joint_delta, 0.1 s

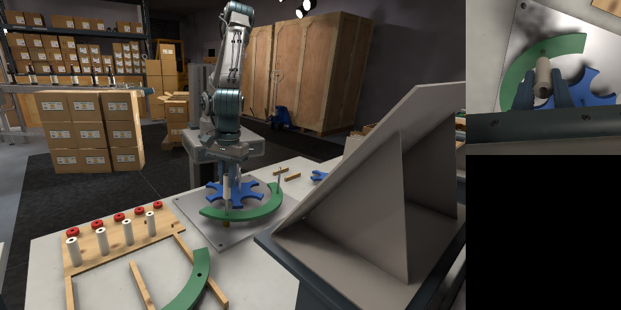R joints -4 33 -24 106 19 44 22, 538 -120 157, 0 0 -100, -78 -62 0, 20. Torso joints 562. Base. Camera 1098 -338 470, -86 36 -36, 38 93 2

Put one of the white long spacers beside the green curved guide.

R513533517506517464487480 B500500500
